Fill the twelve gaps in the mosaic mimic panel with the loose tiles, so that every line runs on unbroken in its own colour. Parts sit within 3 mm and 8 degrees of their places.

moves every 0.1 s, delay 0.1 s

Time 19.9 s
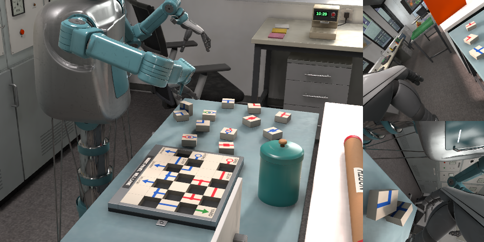C523 R506675735550571550429500570082t515498624i521595625m504595625e481616630 L516650817500600500401500486096t515512623i521394624m504394625e441644841

R496526504
R498523501
R500520500
R500516500
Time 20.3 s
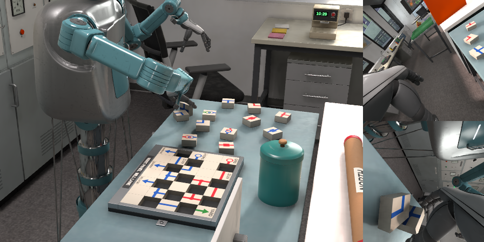C523 R505685735550571550430500571082t515498624i521595625m504595625e480623632 L516650817500600500401500486096t515512623i521394624m504394625e441644841

R500509500
hold
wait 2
Rt500506500i500494500m500495500
Rt500511500i500488500m500489500
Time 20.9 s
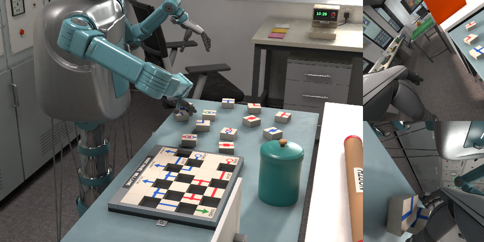C523 R505687735550571550430500571082t515498624i521595625m504595626e479625633 L516650817500600500401500486096t515512623i521394624m504394625e441644841

Rt500512500i500488500m500488500
Rt500511500i500488500m500488500
Rt500511500i500488500m500488500
Rt500510500i500488500m500488500
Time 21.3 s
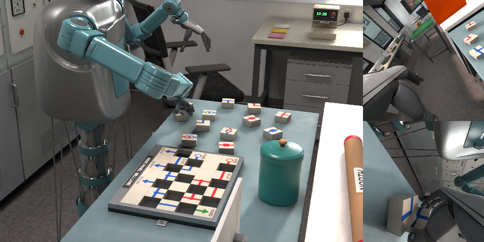C523 R505687735550571550430500571055t515511624i521581625m504581626e479625633 L516650817500600500401500486096t515512623i521394624m504394625e441644841

Rt500510500i500493500m500489500
R500493500t500504499i500497499m500499499e504490500
R500481500t501518497i500490498m500496498e507480498
R501475502499502501500t502531492i499482495m500492496e510471501
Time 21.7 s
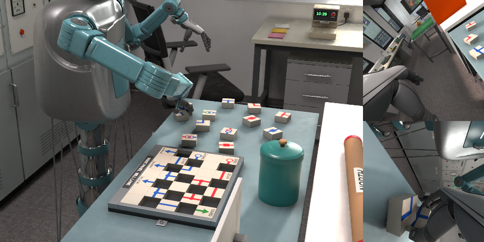C523 R505685735551571550430500571047t516513625i521575625m504575626e481621632 L516650817500600500401500486096t515512623i521394624m504394625e441645841

R501477503496506504500t502534491i499479495m501489497e513464508
R502484505494509507500t502535490i499477494m501487496e515460516
R503492506493512510500i500476494e514463522
R504497507492514511500e511472523
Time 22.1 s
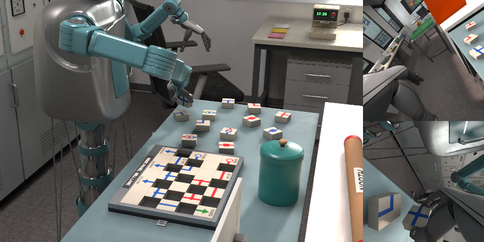C523 R505677737550577540437500578044t515516624i521575625m504576625e486606638 L516650817500600500401500486096t515512623i521394624m504394625e441644841

R504499507492514512500
R505499507493514513500e504500514
R505499507494514513500e503505512
R505499507494514513500e503502513
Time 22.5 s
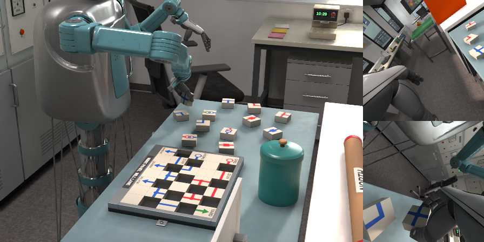C523 R507677739542588522454500589044t515516624i522575625m505576625e489603645 L516650817500600500401500486096t515512623i521394624m504394625e441644841

R505499507495514512500
R505498507496514512500
R506499506496514513500
R506499506497514514500
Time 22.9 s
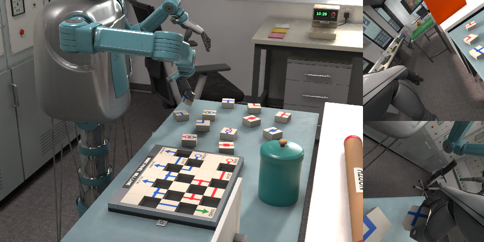C523 R508677741528596508473500596044t515516624i522575625m505576625e490603651 L516650817500600500401500486096t515512623i521394624m504394625e441644841

R506500506498514514500t504534491
R506499506499513513500
R505500505499513513500
R506500505499514513500
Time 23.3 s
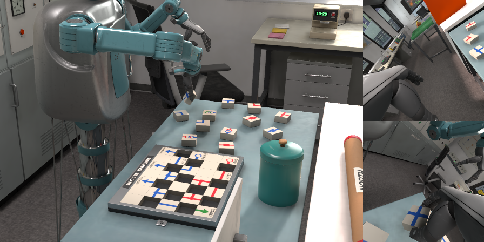C523 R510677743509600501492500600044t516516624i522574625m505575625e490605655 L516650817500600500401500486096t515512623i521394624m504394625e441644841

R506500505500514514500
R506500505501514514500e500505507
R506500505502514513500
R506500504503513513500
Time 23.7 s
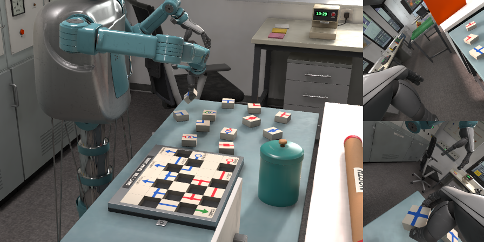C523 R512677745489599501513500599044t516516624i522574625m505575625e490608658 L516650817500600500401500486096t515512623i521394624m504394625e441644841

R506500504503513513500
R506501504504514513500
R506500504505514513500
R505501503505514513500
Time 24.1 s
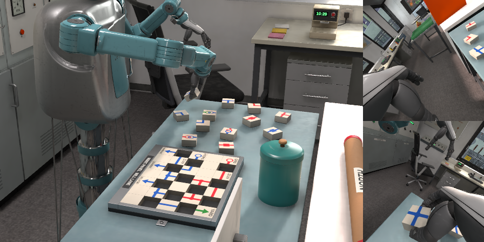C523 R513677748471595510532500595044t516516624i522574625m505575625e489612658 L516650817500600500401500486096t515512623i521394624m504394625e440644841

R505501503505514512500
R505501503506514512500
R505501503507513512500
R505501503508513511500e497510495
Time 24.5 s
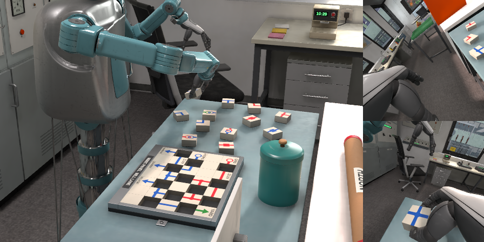C523 R515677750458587525550500586044t516516624i522574625m505575625e488617657 L516650817500600500401500486096t515512623i521394624m504394625e440644841

R505502503508514511500
R504501503509514510500t504535490
R503502503509514510500
R503505502507511508500
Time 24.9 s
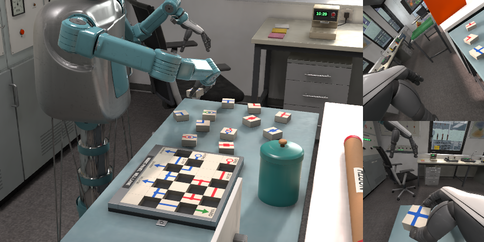C523 R517677752451576544566500575044t516516624i522575625m505575625e486622654 L516650817500600500401500486096t515512623i521394624m504394625e440644841

R502513501504505504500
R500519501
R499521501
R500521500
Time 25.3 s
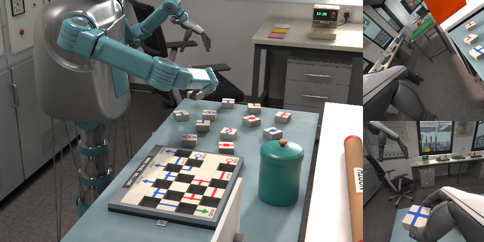C523 R517682753451571551571500570044t516516624i522575625m505575625e484629655 L516650817500600500401500486096t515512623i521394624m504394625e440644841

R500522499
R500518500
R500509500
hold
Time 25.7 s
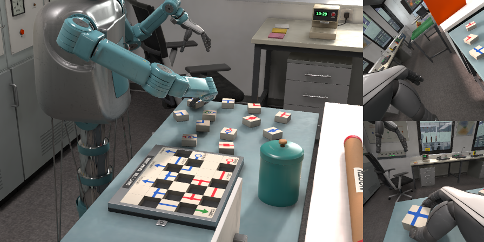C523 R517690753451571551571500570044t516516624i522574625m505575625e482634658 L516650817500600500401500486096t515512623i521394624m504394625e440644841

hold
hold
Re499503500
Re495510500
Re492515501
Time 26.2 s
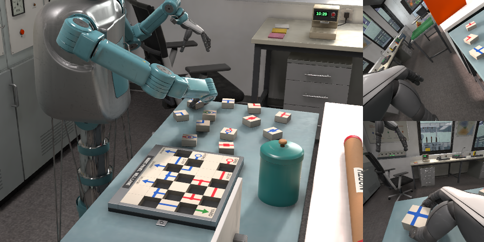C523 R517690752451571551571499570044t517516624i522574625m505575625e481636658 L516650817500600500401500486096t515512623i521394624m504394625e440644841

Re490517503
Re489517504
Re489517505
Rt501518497i499488498m499494499e491513505
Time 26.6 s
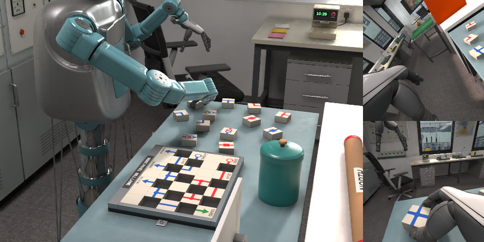C523 R517690752451571551571499570044t517516624i522574625m505575625e476643659 L516650817500600500401500486096t515512623i521394624m504394625e440644841

Rt500499500i500499500m500499500
R500500500i500501500m500501500
Rt500499500i500502500m500502500
Rt500499500i500503500m500503500
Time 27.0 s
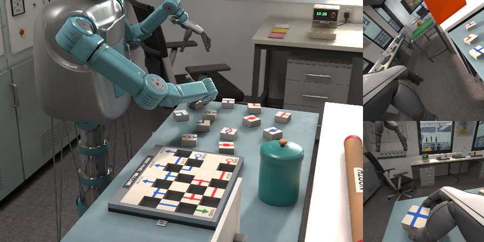C523 R517690752451571551571499570048t516512625i522576625m505575625e475644660 L516650817500600500401500486096t515512623i521394624m504394625e440644841

Ri500503500m500504500
R500500501t500494499i500508500m500510500
Rt499490500i500512500m499517500
Rt499486500i499516500m499523500
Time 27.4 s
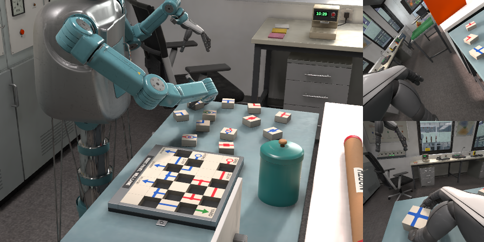C523 R517690752451571551571500570057t516510624i522581626m505582625e475644660 L516650817500600500401500486096t515512623i521394624m504394625e440644841

Rt499490500m498521499
Rm498516499
Rt500499500
Rm499503499
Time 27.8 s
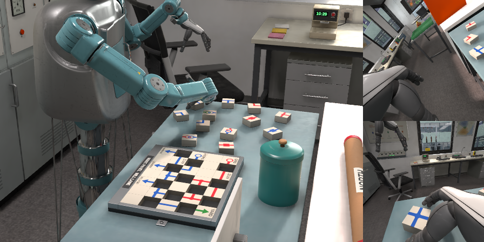C523 R517690752451571551571499570087t515498624i521595626m504606624e475644660 L516650817500600500401500486096t515512623i521394624m504394625e440644841

Rm499499500
R500500500m500496500
R500499500m500494501
R500493500m500493501
R500483500m500493501
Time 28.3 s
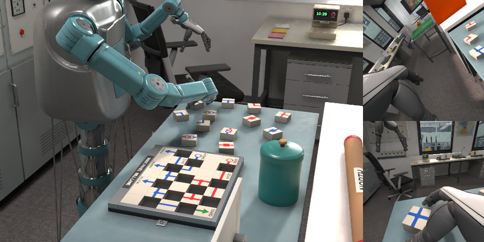C523 R517690752451571551571500570086t515498624i521595626m503603624e476644659 L516650817500600500401500486096t515512623i521394624m504394625e440644841

R499479500497500498500m501494501
R499483501493500493500
R498489502489500490500
R497493503487501488500m500499500
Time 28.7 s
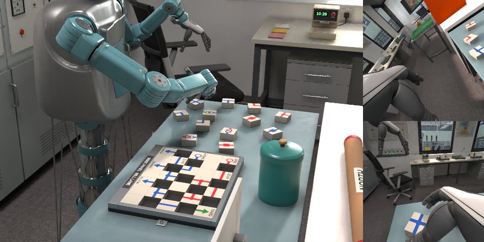C523 R517683753456577546572500570083t515498624i521595626m504596625e479638656 L516650817500600500401500486096t515512623i521394624m504394625e440644841

R497495503487501488500
R497495503487500488500e507488502
R497495503487500488500
R497496503487500487500
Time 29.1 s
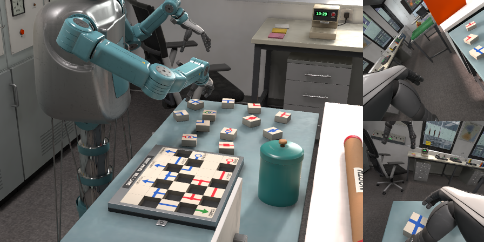C523 R516681753471591530572500569082t515498624i521595626m504596625e483632656 L516650817500600500401500486096t515512623i521394624m504394625e441645841

R497496503486500487500
R496496503486500487500
R497495503486500488500
R497496503487500488500
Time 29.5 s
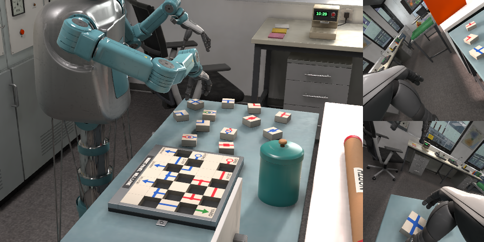C523 R516680753489599512572500569082t515498624i521595626m504596625e485627661 L516650817500600500401500486096t515512623i521394624m504394625e441644841

R498497502490500490500
R499499501495500495500
hold
R500500500
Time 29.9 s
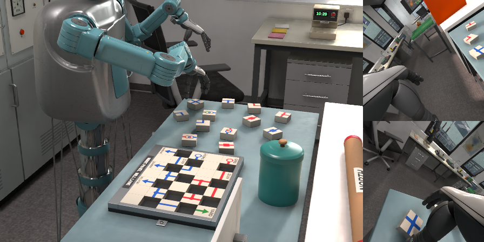C523 R516679754500600500572500569082t515498624i521595626m504596625e486625664 L516650817500600500401500486096t515512623i521394624m504394625e441644841

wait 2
R500500499500501500500
R500500498
R500501498
hold
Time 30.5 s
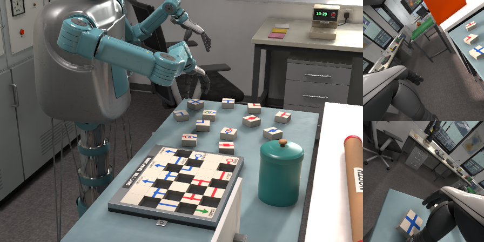C523 R516679753500600500573500568082t515498624i521595626m504596625e486626664 L516650817500600500401500486096t515512623i521394624m504394625e441644841

hold
hold
R501511501t500505500i500495500m500494500
R502522501t500511500i500490500m500489500
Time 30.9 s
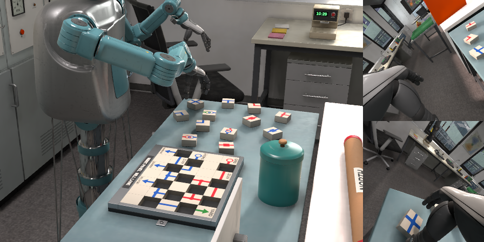C523 R516680753500600500573500568081t515499625i521594626m504595625e485626664 L516650817500600500401500486096t515512623i521394624m504394625e441644841

R502524501t500511500i500489500m500488500e491519504
R501517500t500511500i500489500m500488500e492517503
R500509500t500510500i500489500m500488500
Rt500510500i500489500m500488500
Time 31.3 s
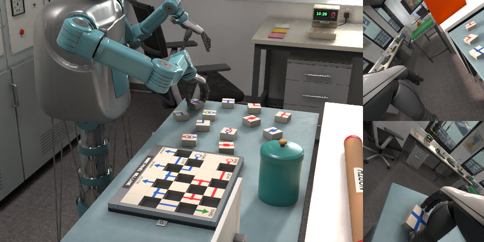C523 R516688753500600500573500569053t515512625i521580626m504579625e483632665 L516650817500600500401500486096t515512623i521394624m504394625e440644841

Rt500510500i500488500m500490500
R500498500t500499500i500499500m500499500
R500489500t500512498i500494498m500497498
R500477498t501526494i500487496m500493497
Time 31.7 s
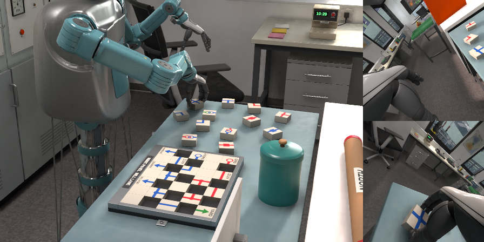C523 R516686754500600500573500568047t515513625i521575626m504575626e483632665 L516650817500600500401500486096t515512623i521394624m504394625e440644841

R498468488500499500500t502535490i500480494m500489496
R496466475499498500500t503533491
R494476460500496500500t503534490i499477494m500486496
R492489449500495500500e496491447
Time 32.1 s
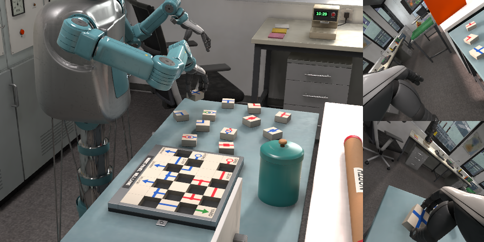C523 R515674744501600500571500571044t515516624i521575625m504575625e485626654 L516650817500600500401500486096t515512623i521394624m504394625e440644841

R491497443500494501500
R491499442499494501500
R491500443500494500500
R490501443500494500500
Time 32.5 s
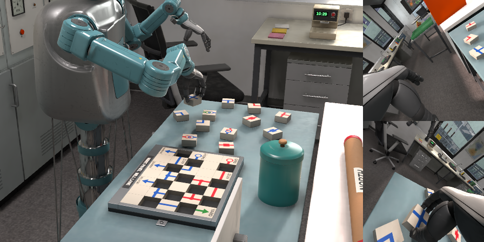C523 R511673720501600500565499576044t515516624i521575625m504575625e479624630 L516650817500600500401500486096t515512623i521394624m504394625e441645841

R490501442500494501500e471487449
R491500442499494501500e468483451
R491500443499494501500e466483456
R491500443500494501500
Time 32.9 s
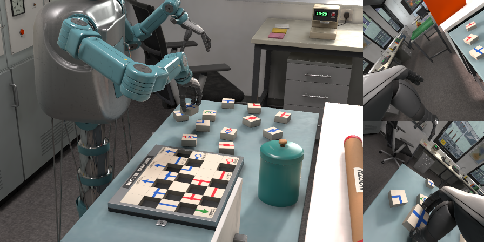C523 R508673696500600500558500582044t515516624i521575625m504575625e466618610 L516650817500600500401500486096t515512623i521394624m504394625e440644841

R491500443500494500500
R491500443500494500500
R491500443499494500500
R491500443499494500500
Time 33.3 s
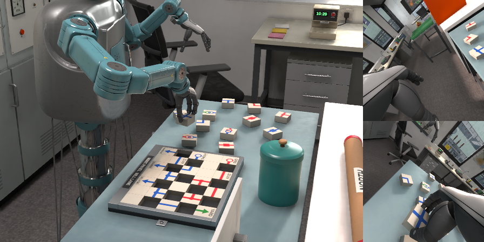C523 R504673672501600500551500586044t515516624i521575625m504575625e448612596 L516650817500600500401500486096t515512623i521394624m504394625e441645841

R491500443500494501500
R491501443500494501500
R491500443500493500500
R491500443499493500500
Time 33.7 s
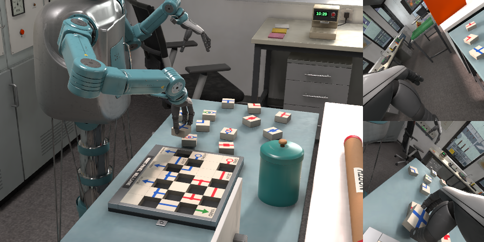C523 R501673648500600500543499590044t515516624i521575625m504575625e433608589 L516650817500600500401500486096t515512623i521394624m504394625e441645841

R491500443499494500500
R491500443500494500500
R491501443500494500500
R491502445499494500500
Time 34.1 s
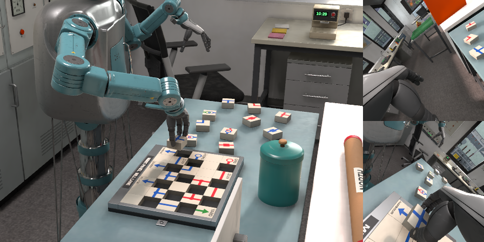C523 R497673624500600501535499594044t515516624i521575625m504575625e424606588 L516650817500600500401500486096t515512623i521394624m504394625e441645841

R493505453499495500500
R495507465499496500500
R497506481
R499502494500499501500
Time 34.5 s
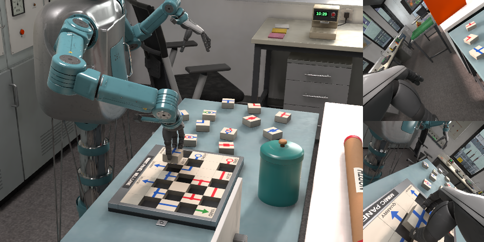C523 R495675609501600500530500595044t515516624i521575625m504575625e423606587 L516650817500600500401500486096t515512623i521394624m504394625e441645841

hold
R501500500
R500500500499500500500
R500500500
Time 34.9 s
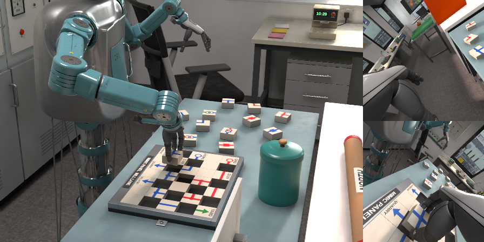C523 R495676609500600500529500596044t515516624i521575625m504575625e424606588 L516650817500600500401500486096t515512623i521394624m504394625e441644841

hold
R501504500500499499500e503498500
R502512501500498498500
R503516502500498498500
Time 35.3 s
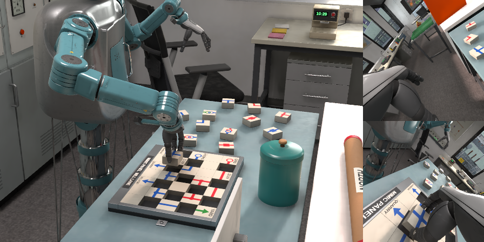C523 R495677609501600500528500596044t515516624i521575625m504575625e425606588 L516650817500600500401500486096t515512623i521394624m504394625e441644841

R501516502t502534490m501486496
R500513500
R500511500
R500511500
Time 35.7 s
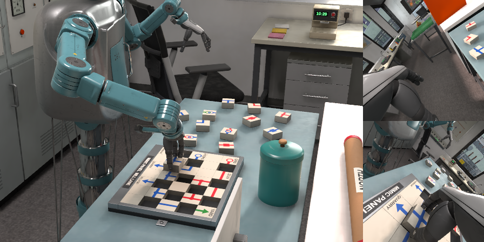C523 R495683609502600500527499596044t515515624i521574625m504574625e426608588 L516650817500600500401500486096t515512623i521394624m504394625e441644841

R501512500
R501510500
hold
hold
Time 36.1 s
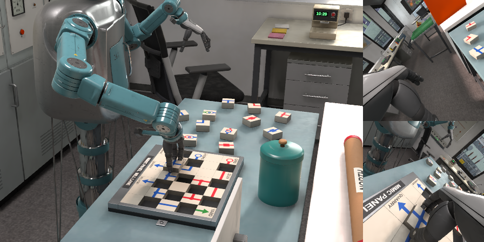C523 R495685609502600500528500596044t516515624i521574625m504574625e427609588 L515650817500600500401500486096t515512623i521394624m504394625e440644841

hold
R501505500t501518497i500489498m500494498
R501501500t499500500i500499500m500499500
R501500500t500499500i500501500m500501500
R500498500t500499500i500502500m500502500
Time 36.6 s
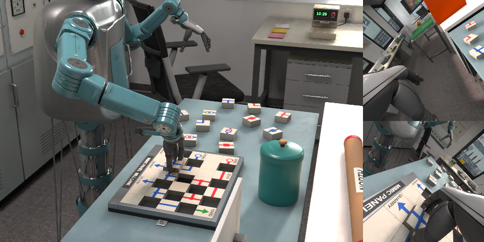C523 R496684609502600500527500596047t516512624i521574625m504574625e427609588 L516650817500600500401500486096t515512623i521394624m504394625e441645841

R499488500500501501500t500499500i500503500m500503500
R499479500500502502500t500498500i500503500m500503500
R499483500t500497500i500503500m500503500
Rt500499500m500503500
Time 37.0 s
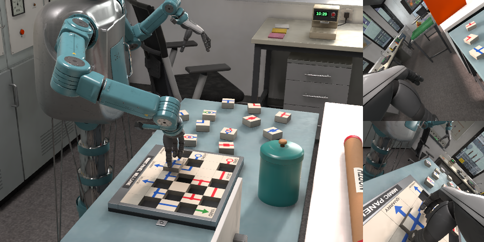C523 R495679609500600500529500596053t516510624i521578625m504578625e425607588 L516650817500600500401500486096t515512623i521394624m504394625e441644841

Rt500502500i500502500
hold
Rt499503500
Rt499506500i500494500m500494500
R500502501t499511500i500489500m500489500
R501503501t500512500i500488500m500488500
